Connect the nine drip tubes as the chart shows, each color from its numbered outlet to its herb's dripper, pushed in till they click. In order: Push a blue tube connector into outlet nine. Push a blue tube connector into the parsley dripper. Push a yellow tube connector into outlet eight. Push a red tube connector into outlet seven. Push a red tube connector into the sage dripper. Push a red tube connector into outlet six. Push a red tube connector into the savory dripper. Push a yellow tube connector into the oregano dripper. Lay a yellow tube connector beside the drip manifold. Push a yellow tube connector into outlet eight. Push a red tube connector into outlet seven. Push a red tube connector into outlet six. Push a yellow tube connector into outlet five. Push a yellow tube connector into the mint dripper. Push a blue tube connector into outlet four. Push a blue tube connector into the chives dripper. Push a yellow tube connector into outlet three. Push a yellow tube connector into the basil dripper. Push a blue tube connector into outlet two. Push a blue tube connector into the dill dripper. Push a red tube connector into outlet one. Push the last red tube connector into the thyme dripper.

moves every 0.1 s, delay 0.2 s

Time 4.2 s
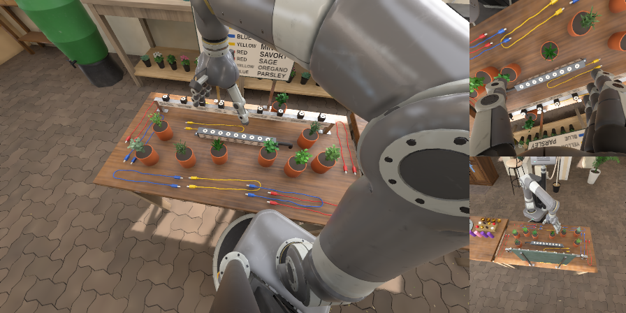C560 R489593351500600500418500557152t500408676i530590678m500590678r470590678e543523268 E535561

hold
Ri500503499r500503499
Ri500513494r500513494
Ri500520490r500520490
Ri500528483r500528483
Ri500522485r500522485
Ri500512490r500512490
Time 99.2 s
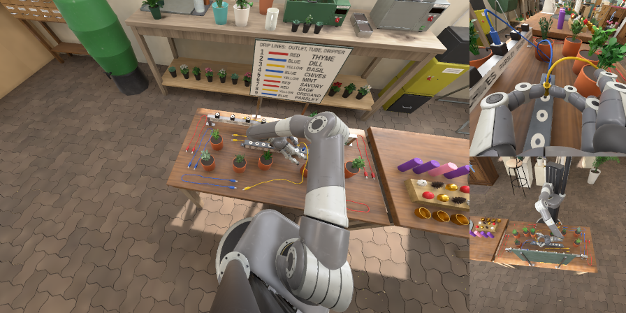C560 R593693378593536491492496400006t500483659i530595676m500512660r470597676e573599330 E535561

R500501499501500500500
R501503500
R502505500501500499500
R502506500502500499500
R501505500
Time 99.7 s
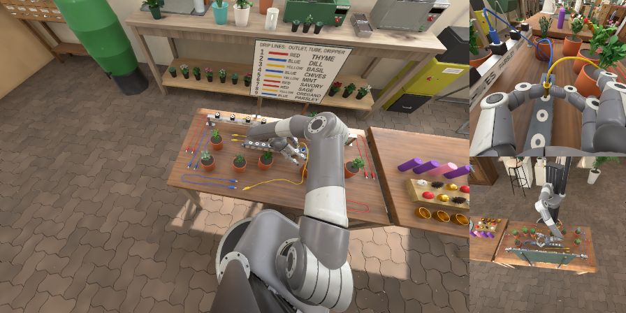C560 R593694378593535491492497400006t500483659i530595676m500512660r470597676e573600330 E535561

R500503500
R500502500
hold
hold
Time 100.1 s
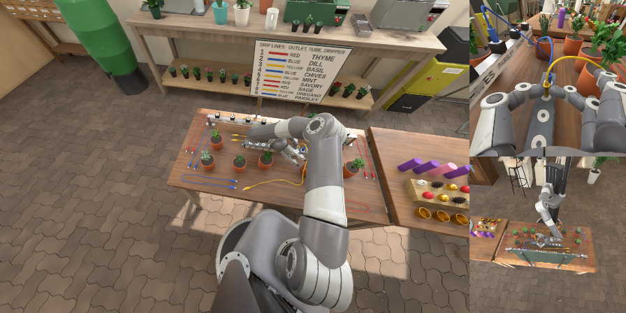C560 R594696378593535492492499400006t500483659i530595676m500512660r470597676e573601330 E535561

R499502499
R499504499
R499507499
R499510499
R499511499e502511501
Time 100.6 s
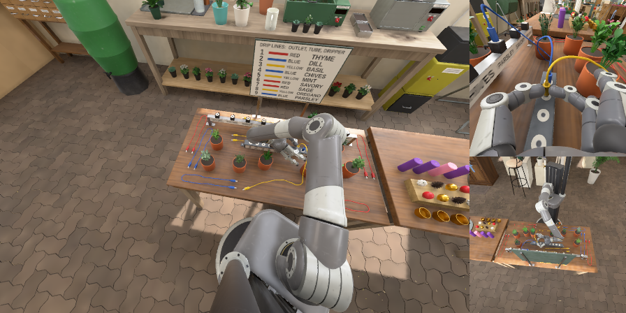C560 R594696378593535492492499400006t500483659i530595676m500512660r470597676e573601331 E535561

R499511499
R500509499
hold
R500501499
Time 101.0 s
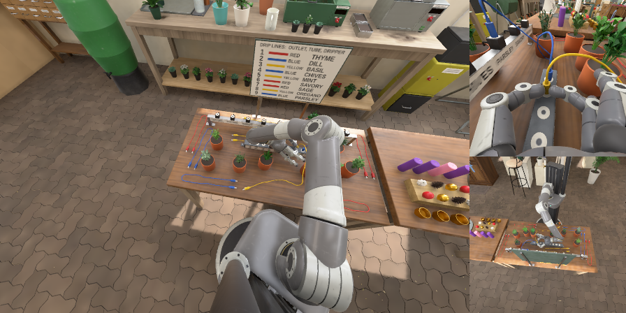C560 R593699378594535492492499400006t500483659i530595676m500512660r470597676e573604331 E535561

R500498499
hold
hold
Rt500509495m500487493
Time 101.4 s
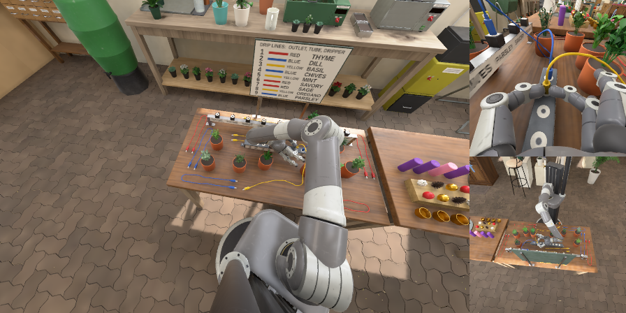C561 R593699377593535492492499400006t500483659i530595676m500512660r470597676e573604331 E535561

Rt500500499m500499500
Rt500498500m500501500
Rt500497500m500503500
Rt500496500m500505500
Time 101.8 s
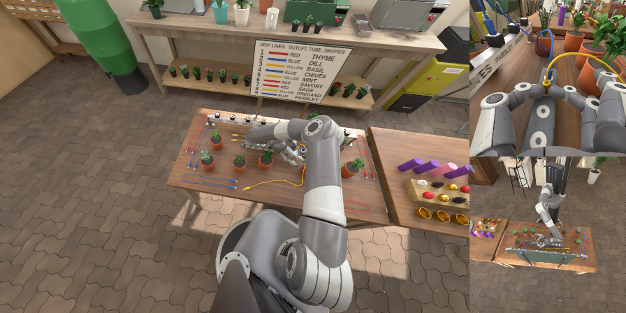C561 R593699377593535492492499400006t500482659i530595676m500511660r470597676e573604331 E535561

R500499500t500493500i500509496m500509500r500508496
Rt500494499i500517491m500509500r500516491
Rt500496499i500520488r500520487
Rt500499499i500519487r500516488
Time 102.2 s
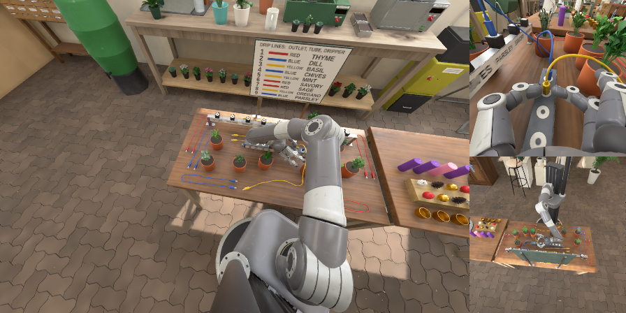C560 R593699378593535492492498400020t500476659i530603673m500519660r470605672e573603331 E535561

Ri500513490r500510492
Ri500509493r500508493
Ri500505496r500508493
R498499500r500505496
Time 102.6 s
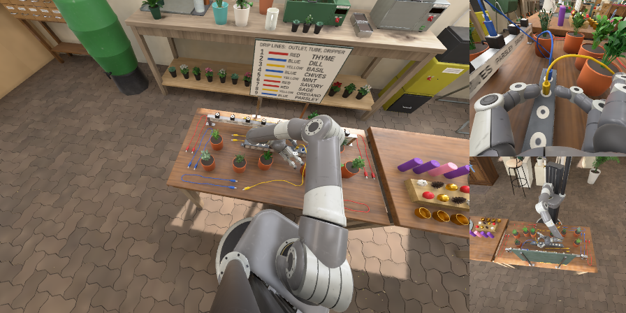C560 R593699378593535492492498400024t500475658i530621660m500523660r470618663e573603331 E535561

R494498500i500501499r500505496
R487495504r500505496
R479490509r500503497
R472485515i500502498e478498504
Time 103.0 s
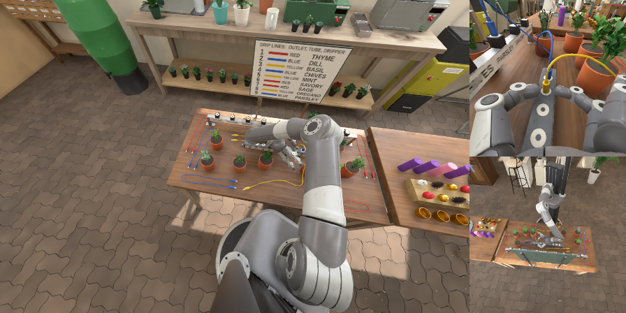C560 R591698378593535492492498400024t500475658i530623658m500523660r470622659e572603331 E535561

R466481522e475501504
R466478526500500501500e473501504
R470475524500500503500e479494501
R479470518500500507500e494484498
